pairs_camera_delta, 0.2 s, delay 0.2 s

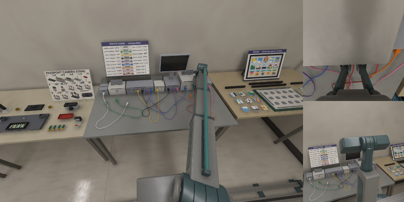R 417 -125 1147, 0 66 76, 100 -7 6, 11. Base. Camera 1659, 0 -68 -73

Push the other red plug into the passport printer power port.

position x=-1 y=-4 z=+4 rotation rx=+0.1 ry=+0.0 rz=+0.0 grip=-11 | base forward=+0 left=+0 turn_left=+0.0
